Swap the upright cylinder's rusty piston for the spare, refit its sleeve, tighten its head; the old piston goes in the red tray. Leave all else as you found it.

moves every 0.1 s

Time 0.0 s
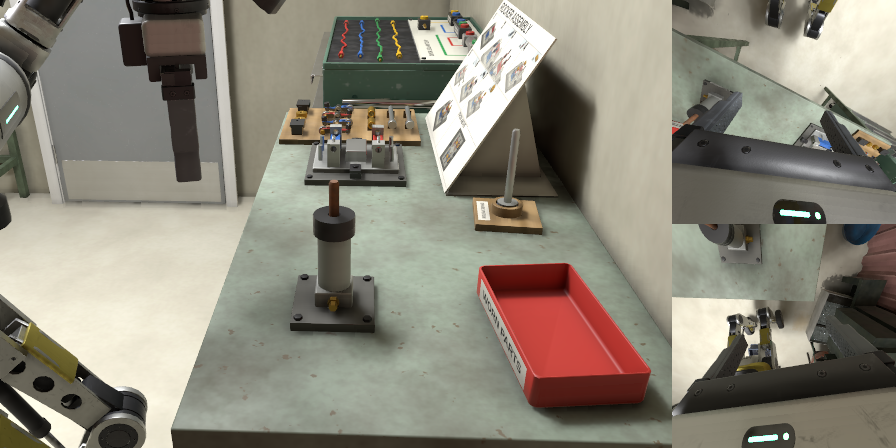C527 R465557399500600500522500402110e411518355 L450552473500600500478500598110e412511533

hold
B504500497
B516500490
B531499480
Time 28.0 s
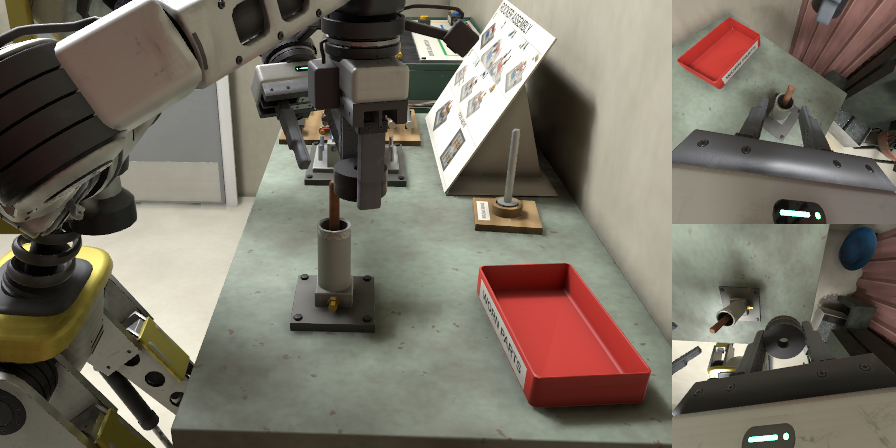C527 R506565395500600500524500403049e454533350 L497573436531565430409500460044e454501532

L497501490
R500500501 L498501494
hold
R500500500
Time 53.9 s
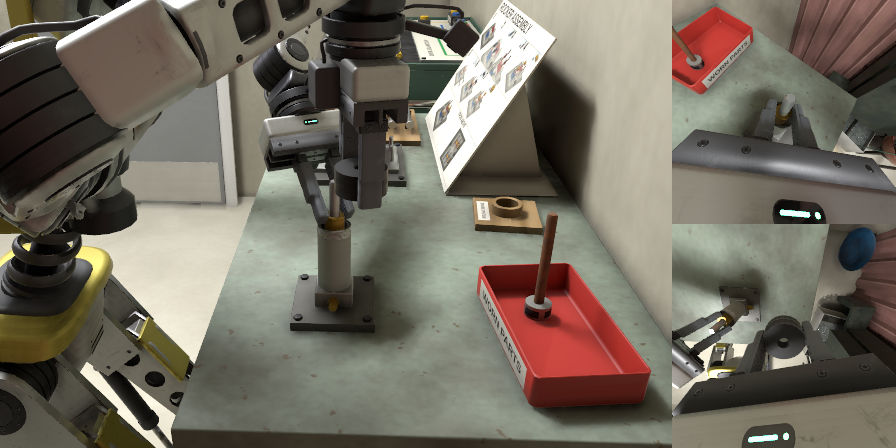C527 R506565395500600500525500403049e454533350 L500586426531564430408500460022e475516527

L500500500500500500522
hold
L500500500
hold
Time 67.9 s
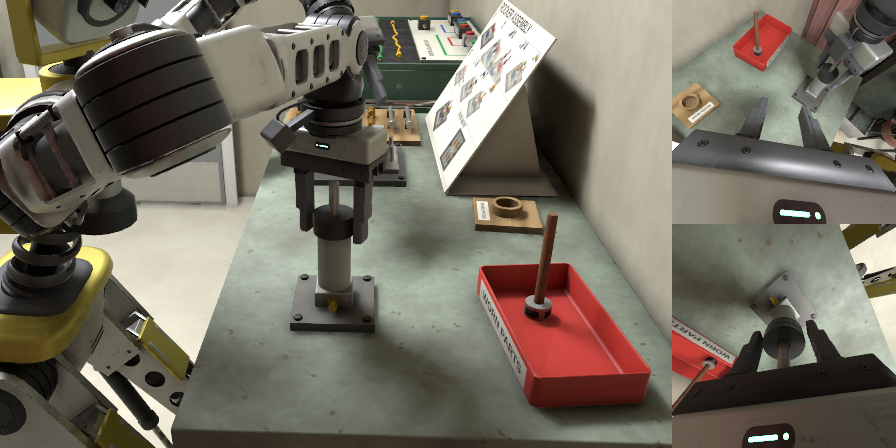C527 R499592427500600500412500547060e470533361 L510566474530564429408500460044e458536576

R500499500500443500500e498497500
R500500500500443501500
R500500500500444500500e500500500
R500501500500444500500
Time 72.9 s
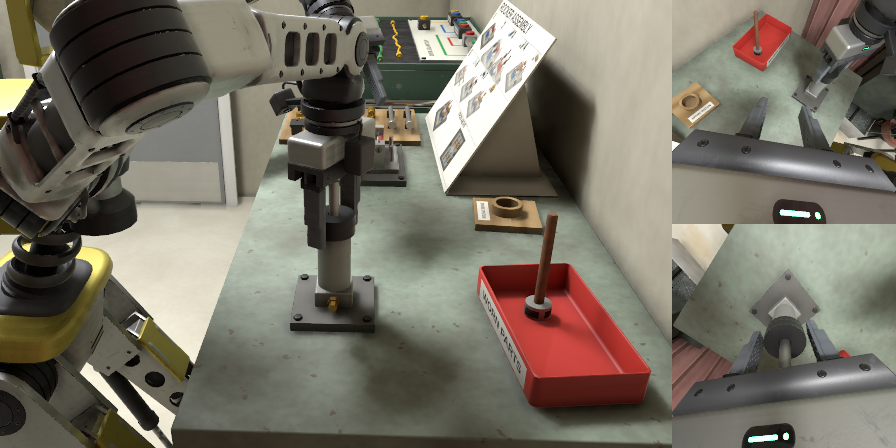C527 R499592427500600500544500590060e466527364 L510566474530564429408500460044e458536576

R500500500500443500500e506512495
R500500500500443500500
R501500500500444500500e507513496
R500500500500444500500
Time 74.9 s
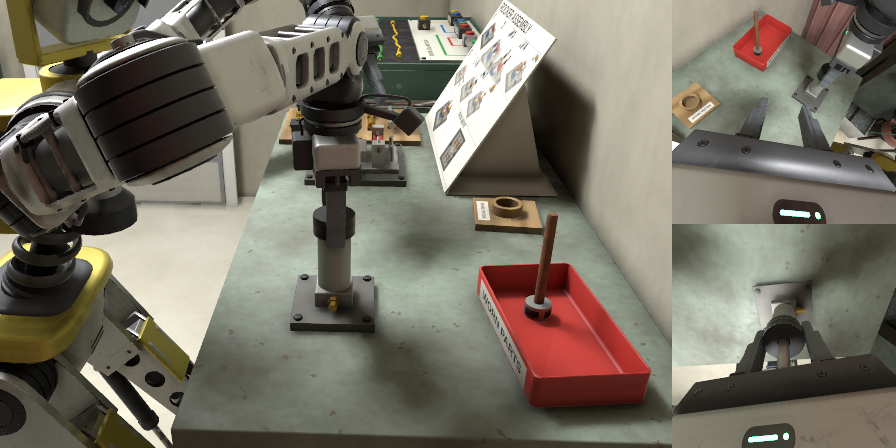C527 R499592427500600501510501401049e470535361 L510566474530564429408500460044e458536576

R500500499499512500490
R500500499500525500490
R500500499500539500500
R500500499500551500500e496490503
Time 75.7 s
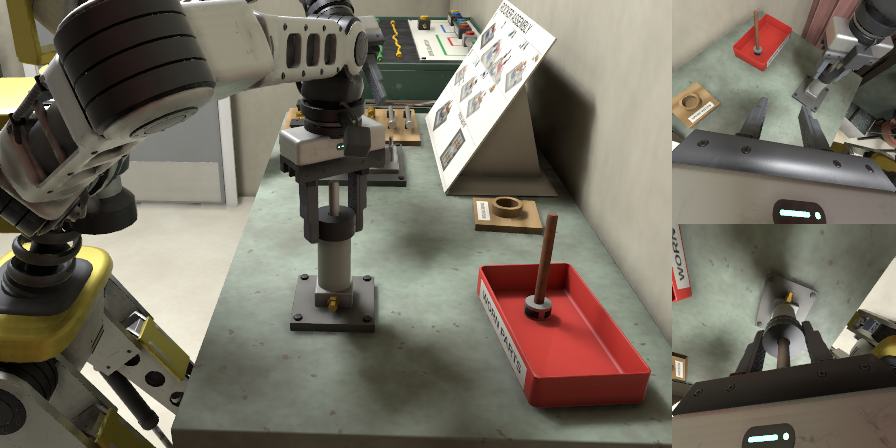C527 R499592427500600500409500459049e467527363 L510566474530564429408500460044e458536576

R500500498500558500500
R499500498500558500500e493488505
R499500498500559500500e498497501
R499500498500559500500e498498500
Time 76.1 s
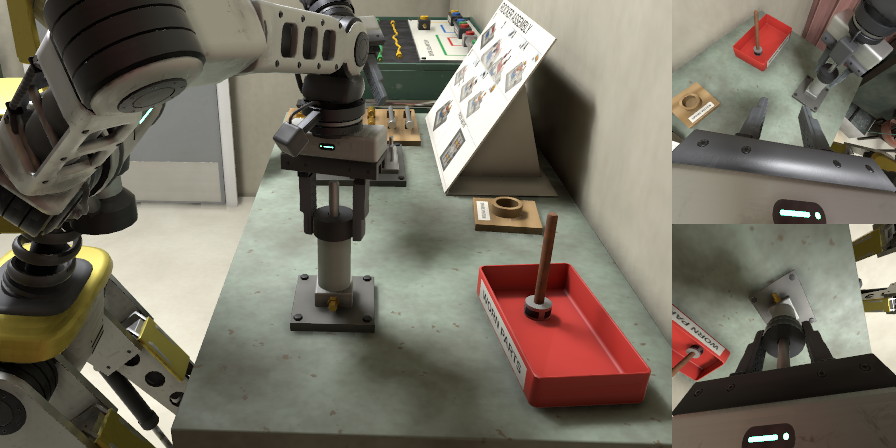C527 R500592427500600500409500540049e465523365 L510566474530564429408500460044e458536576

R499500498500558500500e499500499
R499500498500558501500e499500499
R499500498500558501500e500501499
R498500498500558500500e499499500
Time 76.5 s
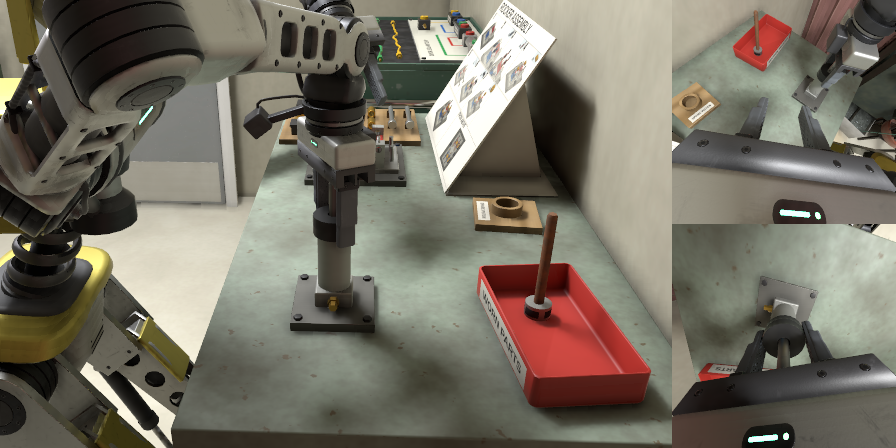C527 R500592427500600500468500595049e465523365 L510566474530564429408500460044e458536576

R498500499500558500500e500501499
R498500499500556501500e500502498
R498500499500546501500e501503498
R498500499500536500500
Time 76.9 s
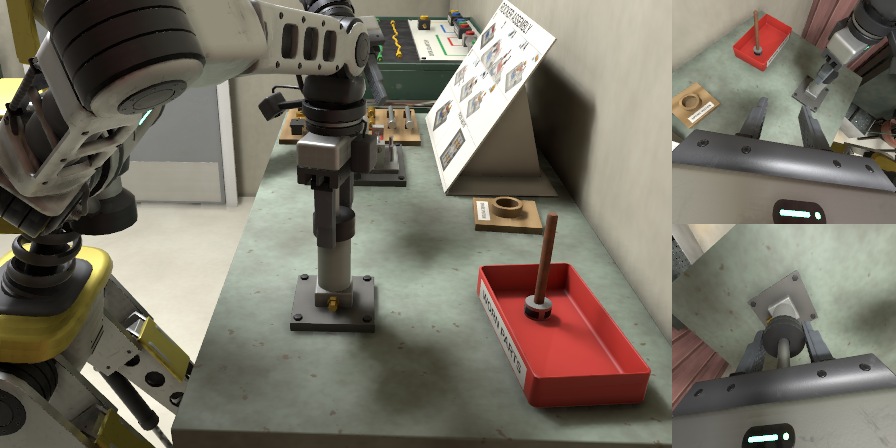C527 R500592427500600500538500592049e465524365 L510566474530564429408500461044e458536576

R498500499500530500500
R498500499501528500500e500502499
R498500499501528500500e502506496
R498500500501529500500
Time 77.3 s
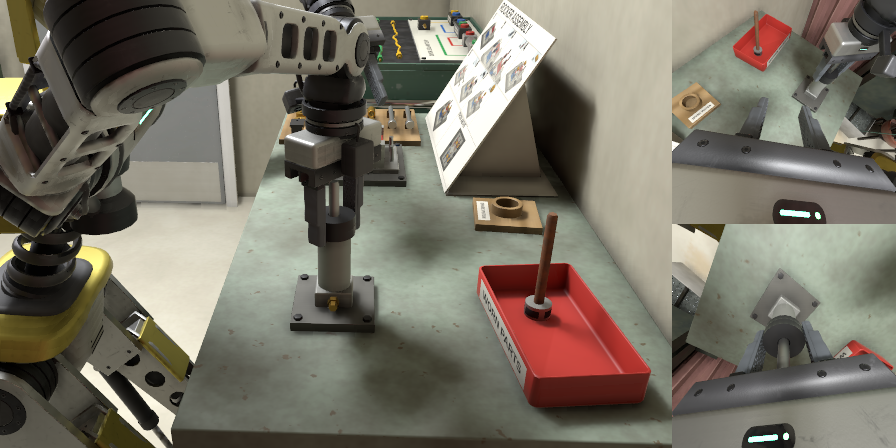C527 R500592427500600500568500573049e465523365 L510566474530564429408500461044e458536576

R499500500501529500500e497497501
R499500500500529500500e499501499
R499500500500529500500e501504497
R499500499500527500500
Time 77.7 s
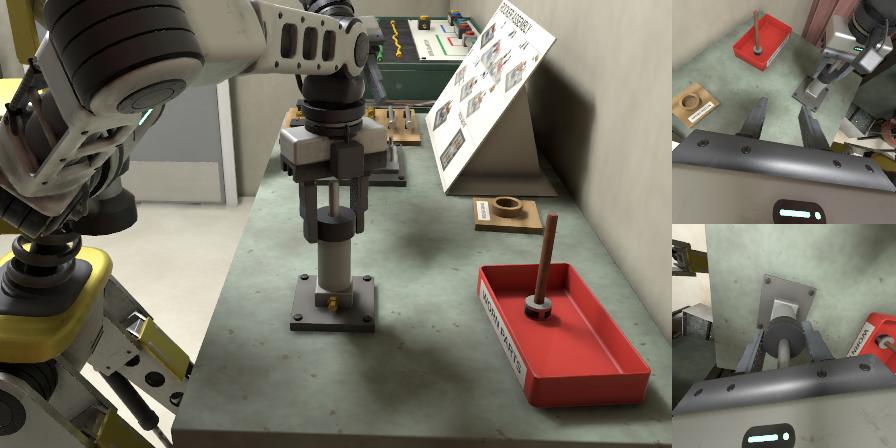C527 R500592427500600500592500539049e465523365 L510566474530564429408500460044e458536576

R499500499501519500500
hold
hold
R500500500500500500500
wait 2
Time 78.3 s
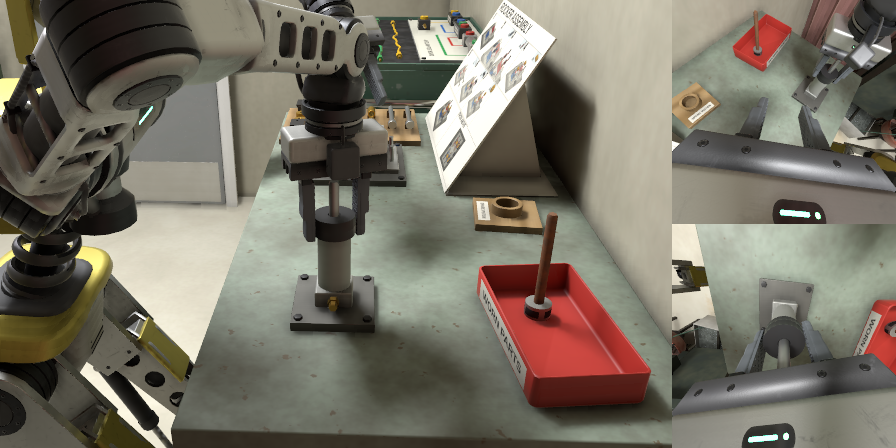C527 R499592427500600500596500529049e465523365 L510566474530564429408500461044e458536576

hold
R500500499500500500527
hold
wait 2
R500499501
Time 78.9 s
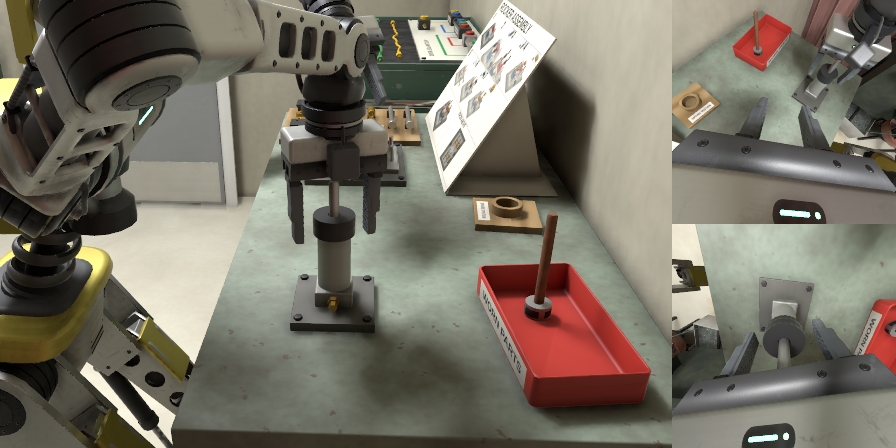C527 R499593427500600500596500529076e464523365 L510566474530564429408500461044e458536576

R499491500500502500500
R499479499500503500500
R500466499
R500457500e491490502
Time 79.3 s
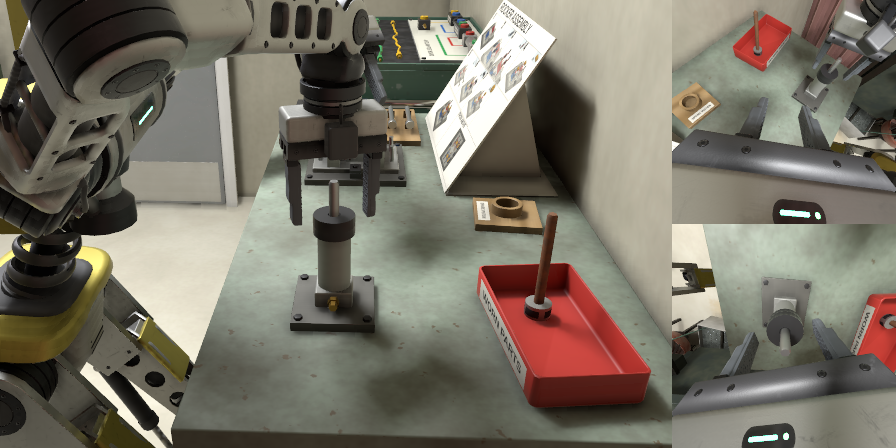C527 R499584427500600500596500526076e462520366 L510566474530564429408500461044e458536576

R501454496e490492501
R502455489e489493499
R505466477e488499491
R507480466e489507484
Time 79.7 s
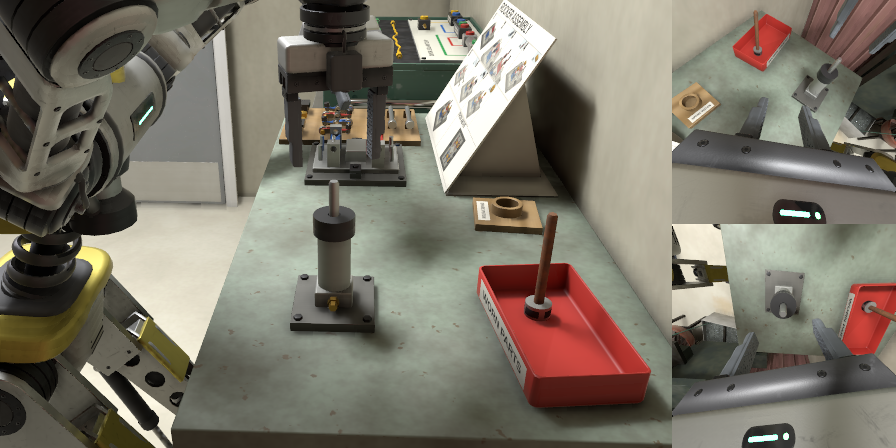C527 R500566422500600501596500527076e457518364 L510566474530564429408500461044e458536576

R507492467e491510484
R505497477e494507489
R503498488
R501499494
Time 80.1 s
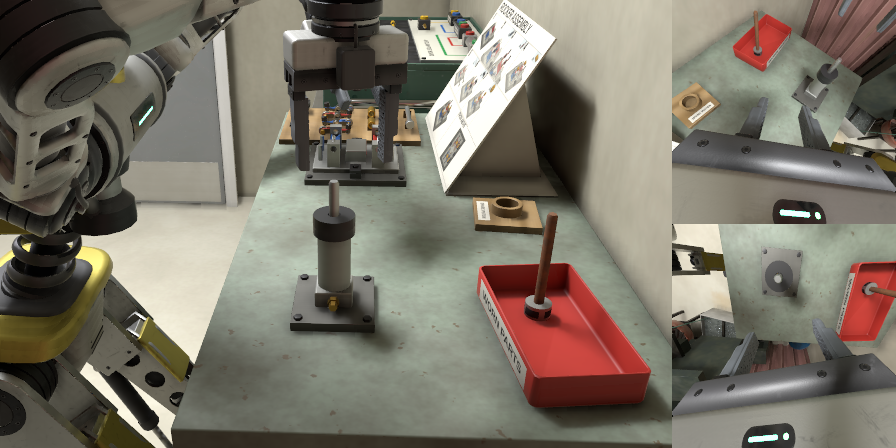C527 R502564412500600501596500526076e454521359 L510566474530564429408500460044e458536576

hold
hold
hold
hold
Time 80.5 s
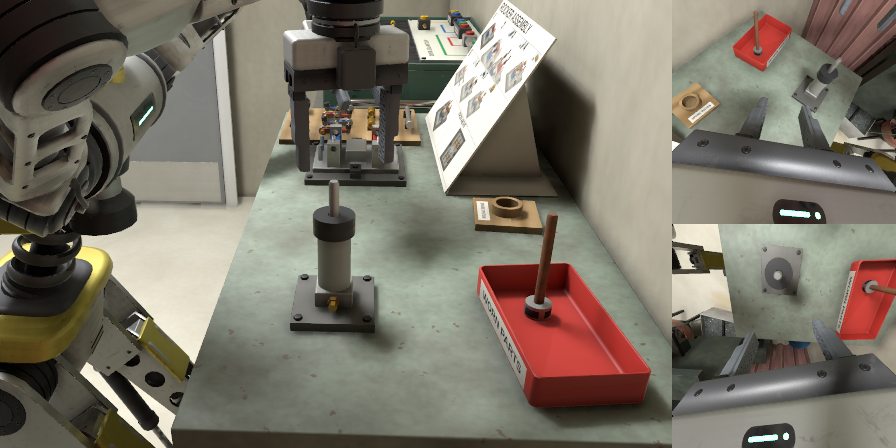C527 R502564411500600500596500526076e454521359 L510566474530564429408500460044e458536576

hold
hold
hold
hold
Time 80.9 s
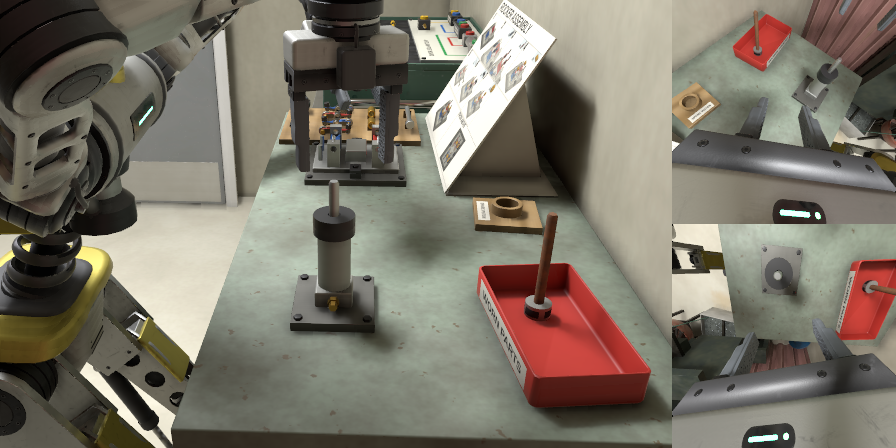C527 R502564411500600500596500526076e454521359 L510566474530564429408500461044e458536576

hold
hold
hold
hold
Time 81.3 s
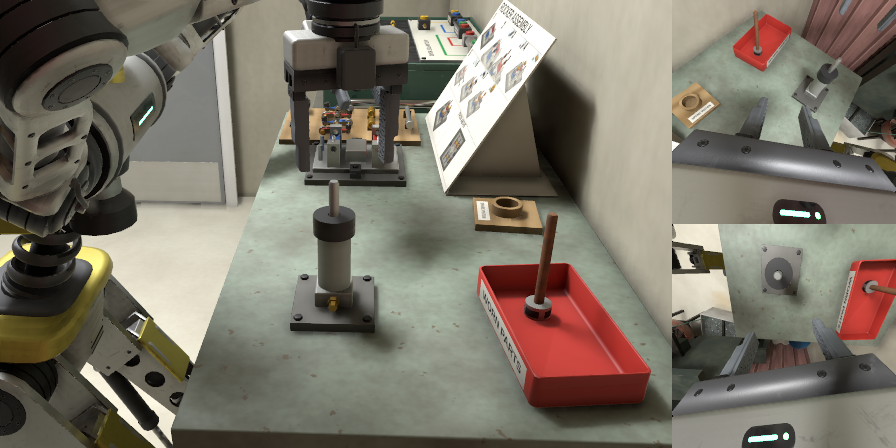C527 R502564411500600500596500526076e454521359 L510566474530564429408500461044e458536576

done
